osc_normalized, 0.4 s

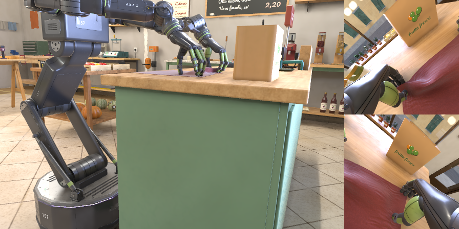R 694 -112 896, 0 2 -100, 100 0 0, 59, tips 15 11 125, 21 86 126, 4 83 125, -13 85 122, -27 88 109. L 700 126 894, 0 0 -100, -100 0 0, 18, tips 16 -32 122, 20 -62 124, 4 -68 124, -12 -65 121, -28 -67 109. Camera 1068 -929 948, -46 86 -23, 88 48 2

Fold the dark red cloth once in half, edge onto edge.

[0.034, 0.002, 0.000, 0.000, 0.000, 0.000, -0.36, -0.001, -0.015, -0.006, 0.000, -0.018, 0.000, 0.002, 0.010, 0.001, 0.000, 0.000, 0.000, 0.000, 0.000, 0.000, 0.033, 0.002, -0.004, 0.000, 0.000, 0.000, 0.53, 0.001, 0.013, 0.006, 0.000, 0.000, 0.000, 0.000, 0.007, 0.002, 0.000, 0.007, -0.001, -0.001, 0.008, 0.000]
